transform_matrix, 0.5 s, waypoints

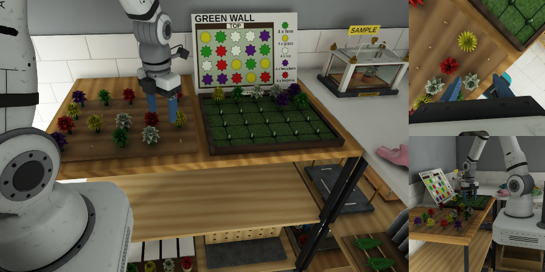R 398 -185 112, 0 -1 -100, -68 -74 0, 68. Base. Camera -199 -246 499, 78 -7 -62, -8 -100 2
matrix: 0.737 -0.676 0.005 0.398 -0.676 -0.737 -0.010 -0.185 0.010 0.005 -1.000 0.112; gripper: 0.068
base: 0.000 0.000 0.000

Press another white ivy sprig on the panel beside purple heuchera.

matrix: 0.736 -0.677 0.006 0.386 -0.677 -0.736 0.002 -0.146 0.003 -0.006 -1.000 0.098
base: 0.000 0.000 0.001
